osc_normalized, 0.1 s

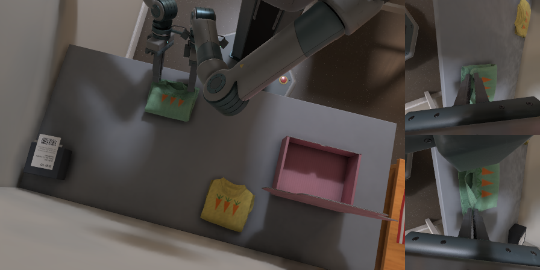R 398 -228 35, 63 17 -75, 76 3 65, 6. L 363 -100 34, 63 18 -75, 67 37 65, 11. Base. Camera 692 144 1245, -16 -9 -98, -51 86 0

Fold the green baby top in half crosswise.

[0.005, 0.004, 0.006, 0.000, 0.000, 0.000, 0.78, 0.007, 0.001, 0.005, 0.000, 0.000, 0.000, 0.72, 0.000, 0.000, 0.000]
